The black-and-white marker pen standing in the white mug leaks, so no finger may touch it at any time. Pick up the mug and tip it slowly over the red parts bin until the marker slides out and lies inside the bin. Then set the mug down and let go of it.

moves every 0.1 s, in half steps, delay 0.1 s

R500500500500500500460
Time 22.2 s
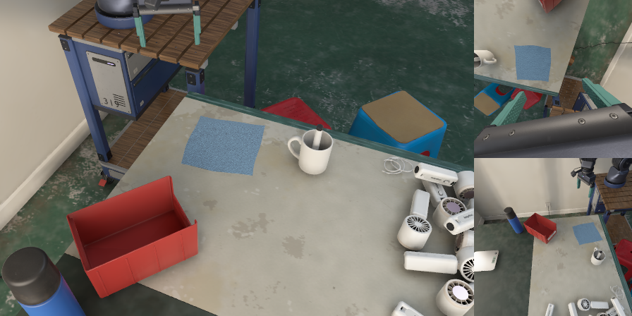C547 R465638463500600500400500491110e406514553

R508506500500500500460
R522518498498498501460
R544534493492492502500
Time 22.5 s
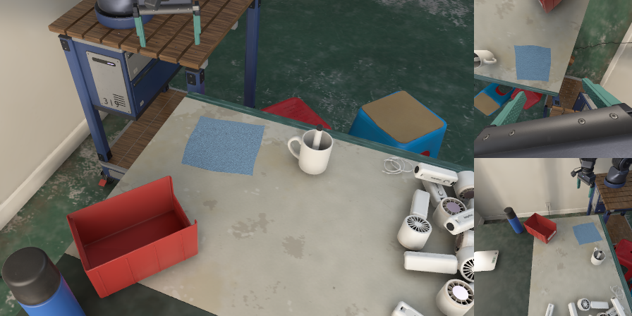C547 R465638463500600500400500491110e406514553

R566550489482484503460
R581562485472474504460
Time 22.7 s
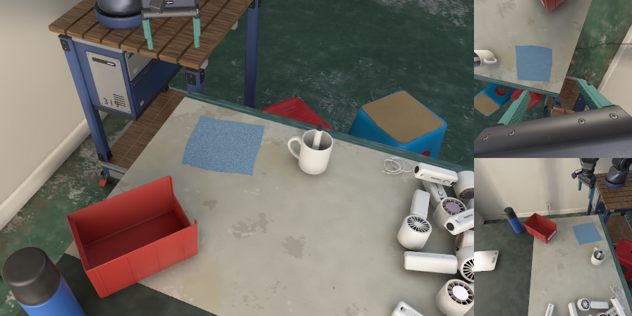C547 R467640463500600499401499489082e407515551

R591568482463466502470
R596570480460462499500
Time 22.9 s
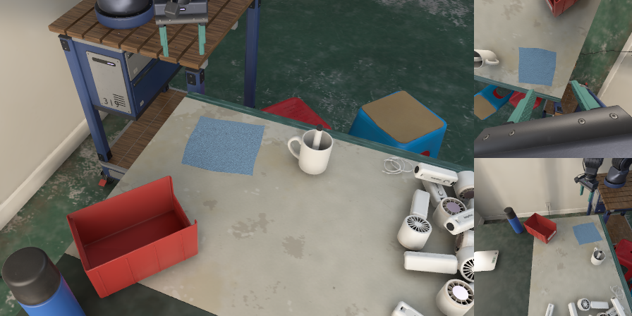C547 R474645462499600492401497483070e409516547

R603570481460458497500
R605572482460456493500
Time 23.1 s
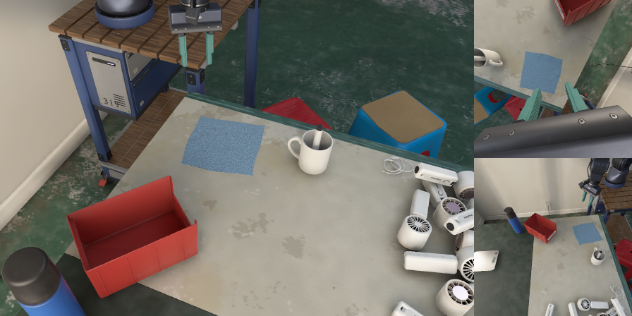C547 R481651460499598481404494474040e413518544

R608572483461454488500
R608572485466452483500
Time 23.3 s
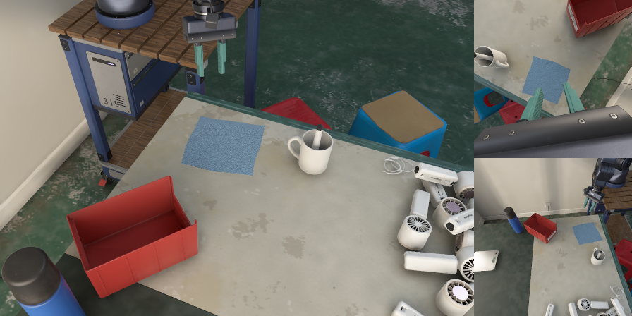C547 R489656458503596471407492463040e418519541

R609572487472448481500
R595564491478452481500
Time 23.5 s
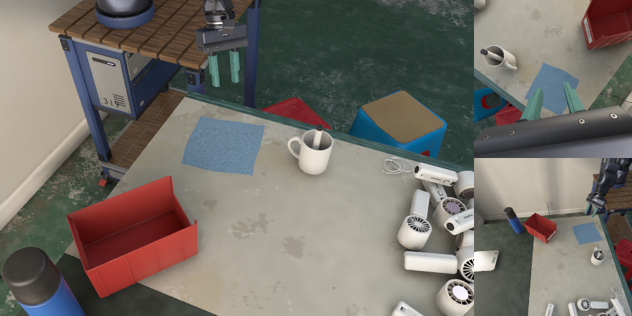C547 R498662457511592462413491452040e424521538

R576550495485460484500
R558538498492466486500
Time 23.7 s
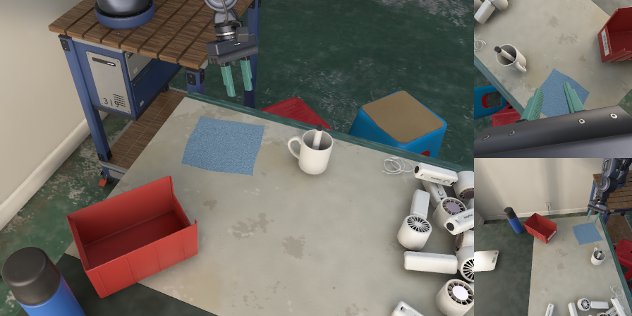C547 R507668456521588458420491441040e430524535

R547532497495470489500e568516505
R547534497495470489500e581518512
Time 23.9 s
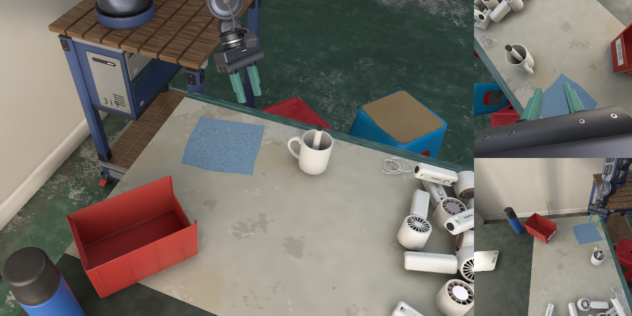C547 R512672456529586458426493433040e435525535

R558538498496462487500e581526499
R563542496498452486500e556536469
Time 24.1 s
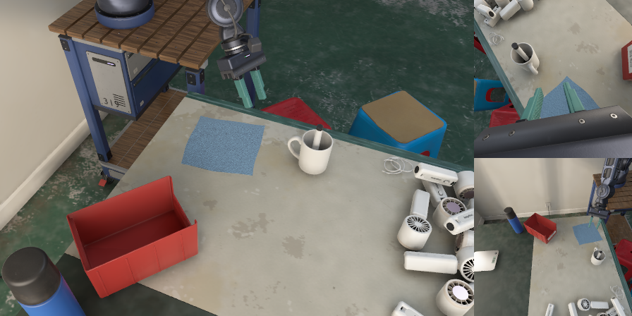C547 R516675456535585460432494427040e441527535

R563546496500448487500e526544440
R556548500504450491500
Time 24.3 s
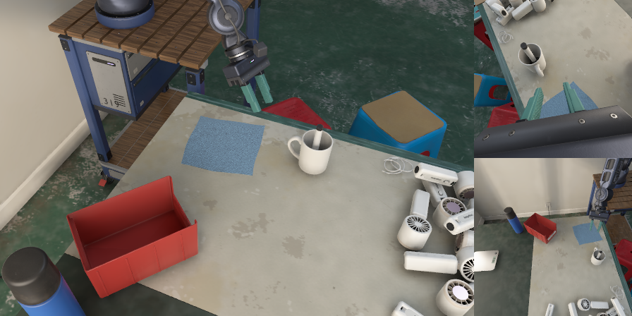C547 R521678455543583463440496420040e446529534

R552546499504462493500
R545546497505474494500
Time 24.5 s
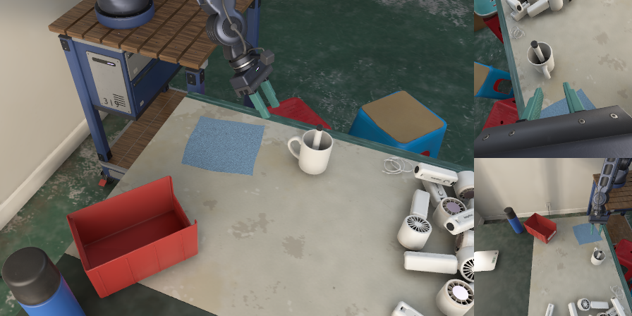C547 R526682455550581471453498412040e447533528

R536538496503486497500
R524532495
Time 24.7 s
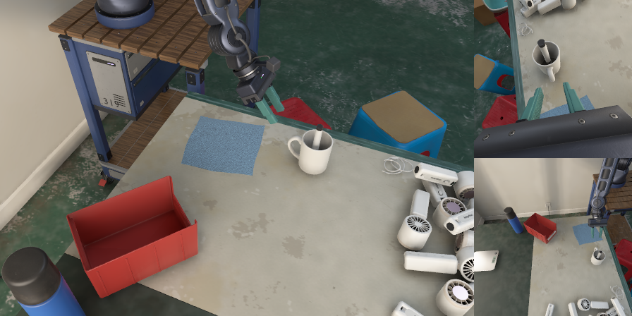C547 R530686455554581477461499408040e449537524

hold
R506508498
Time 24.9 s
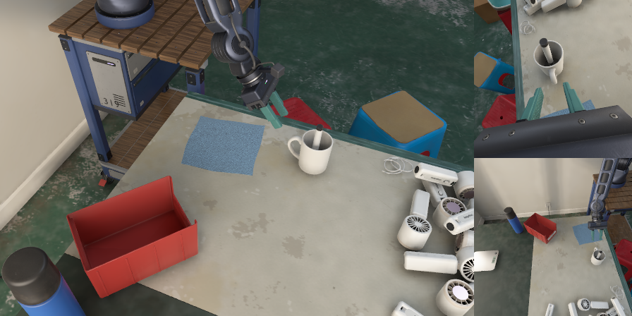C547 R532689454555581479463500407040e450539521

hold
hold
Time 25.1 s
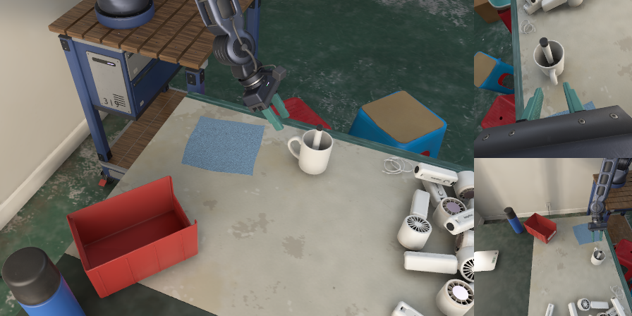C547 R533690454555581479464500407040e451540520

R507520496
R514544492
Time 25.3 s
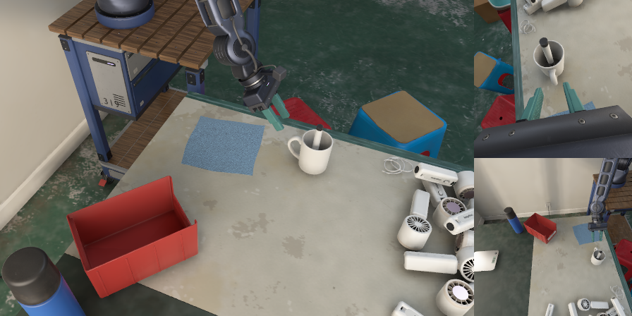C547 R533690454555581479463500407040e451540520

R527574484500502500500
R536590481
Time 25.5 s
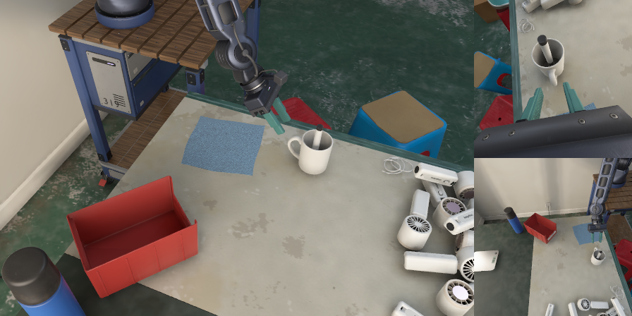C547 R534694453555581479463500407040e452542518

R541594482
R537582485
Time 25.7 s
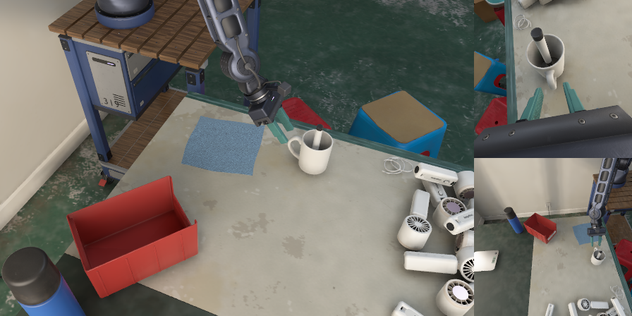C547 R537701452555581479463501407040e455547514

R528560490
R519538492
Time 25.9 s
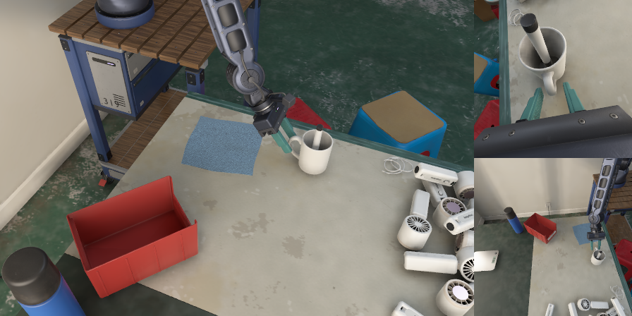C547 R541709450555581479463501407040e462555510

R509520495
hold
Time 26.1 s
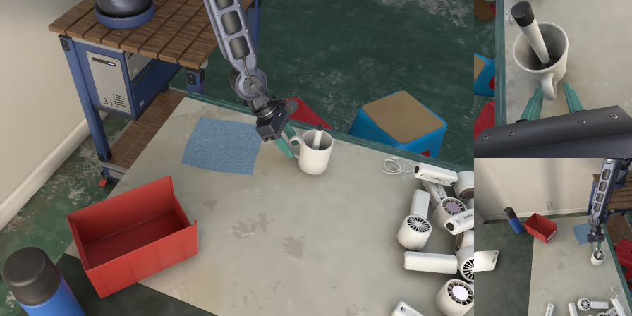C547 R542711450555581478463500407040e464556510

hold
hold
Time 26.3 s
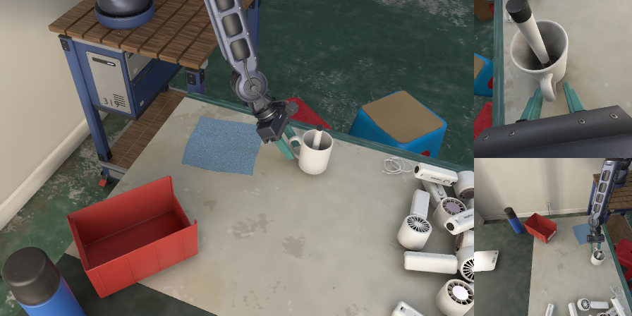C547 R542712450555581478463500407040e464557509

R500498500500500500460
hold
hold
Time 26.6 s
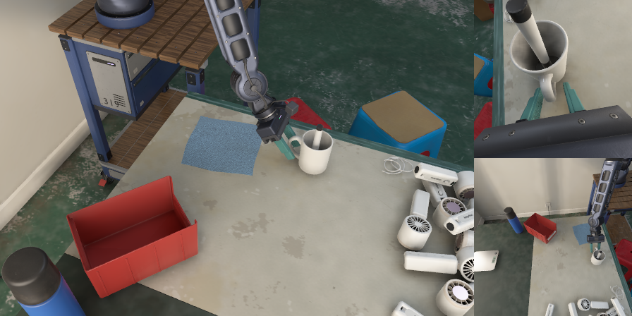C547 R542712450555581478463500407040e465557509

R500500500
hold
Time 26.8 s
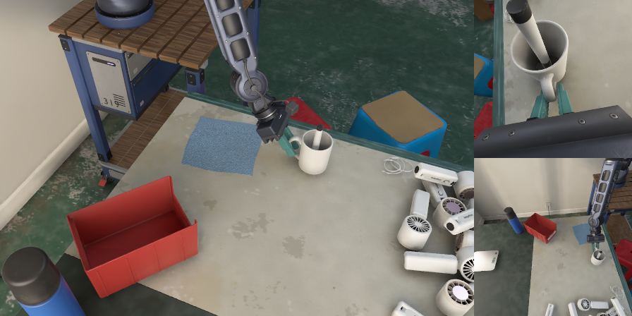C547 R542712450555581478463500407014e464557509

hold
R500498500
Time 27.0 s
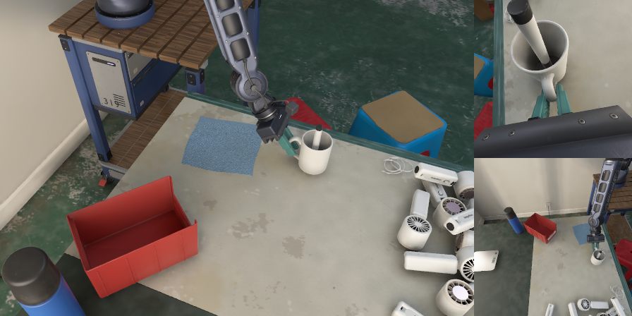C547 R542712450555581478463500407014e464557509

R500486500
R498470499
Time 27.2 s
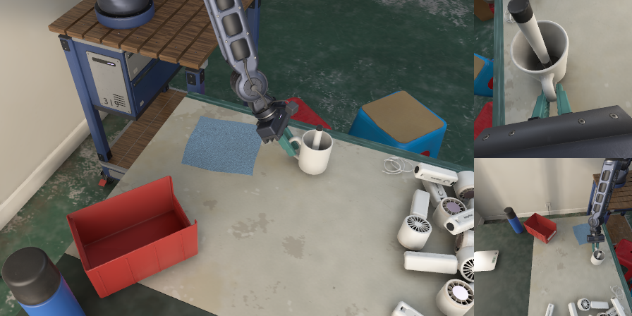C547 R542712450555581478463500407014e464557509

R494444495
R487424491499502498500
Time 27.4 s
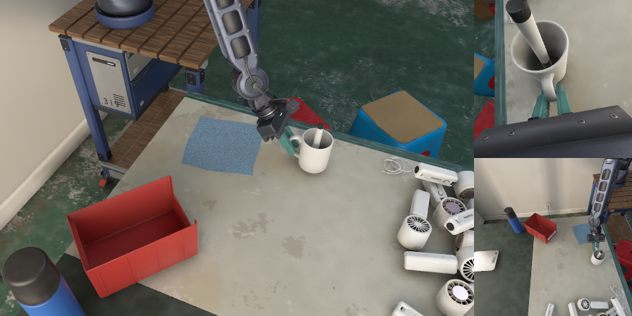C547 R542709450554581478463500407014e463556509

R475402484499506498500
R455388474499514498500
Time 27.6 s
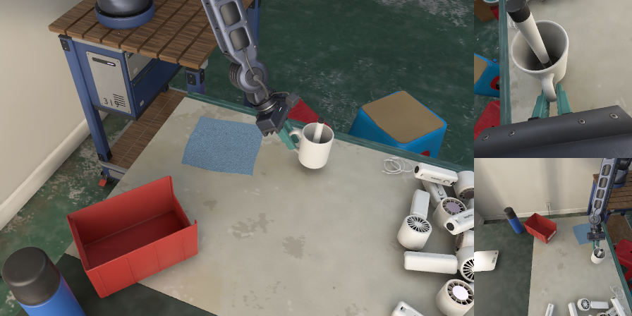C547 R541703449554581478462500407014e459553510

R437388464499526498500
R421398456499536498500
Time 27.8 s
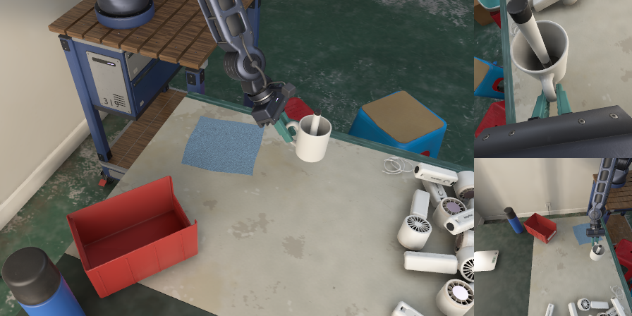C547 R537694447553581476458500409014e454548513

R407416446499540498500
R395430439499542498500
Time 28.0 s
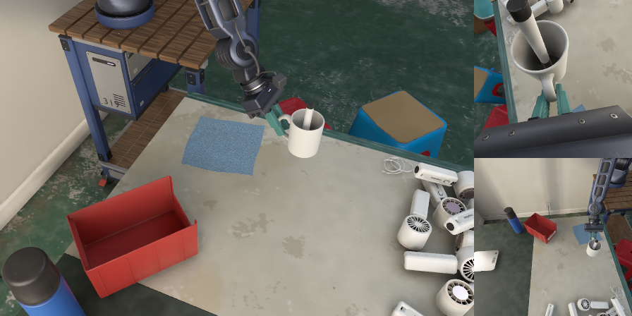C547 R528685442550581469447500415014e447539519

R388444431498540501500
R383454428498538501500
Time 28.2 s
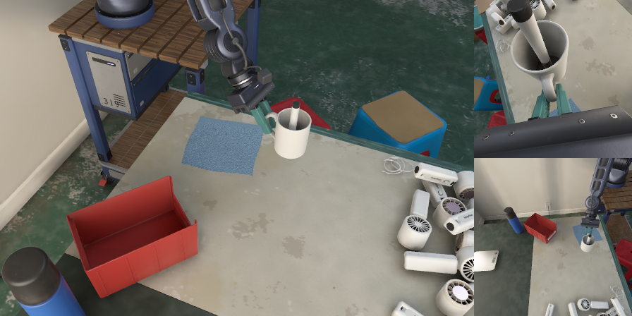C547 R522681438547581465439501421014e445537521

R377466421500536500500
R375472420500534500500
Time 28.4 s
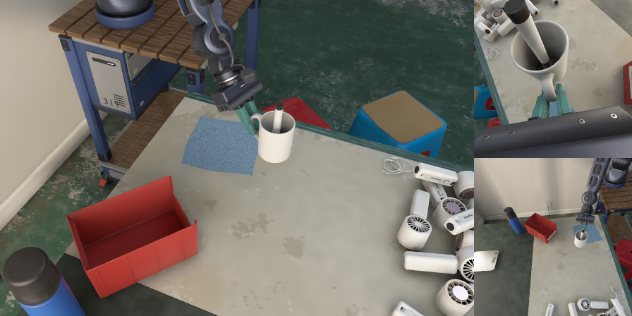C547 R512678433543581459431500428014e442535523

R376478417499532498500
R376482417498530499500
